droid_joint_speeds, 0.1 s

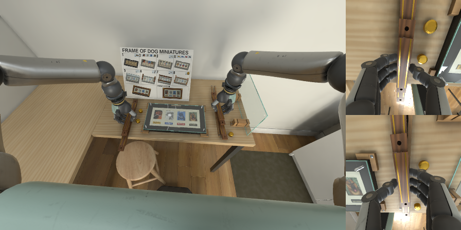R joints 99 29 -123 78 -62 14 -134, 609 -234 49, -1 1 -100, 8 -100 -1, 22, tips 0 -20 144, 23 19 146, 0 19 146, -23 20 146. L joints 100 46 -122 101 -64 2 -126, 512 285 39, -1 0 -100, 1 -100 0, 22, tips 0 20 144, 23 -20 146, 0 -20 146, -23 -20 146. Torso joints 711. Base. Head 4 54. Camera 129 5 647, 58 4 -82, 7 -100 0

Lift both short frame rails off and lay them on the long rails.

[-0.04, -0.01, -0.01, -0.03, 0.04, -0.02, -0.01, 0.94, 0.000, 0.000, 0.000, 0.000, 0.000, 0.000, 0.000, 0.000, 0.000, 0.000, 0.000, 0.000, -0.06, -0.02, -0.01, -0.03, 0.04, -0.03, 0.00, 0.94, 0.000, 0.000, 0.000, 0.000, 0.000, 0.000, 0.000, 0.000, 0.000, 0.000, 0.000, 0.000, 0.001, 0.000, 0.000, 0.00, 0.00, 0.00]
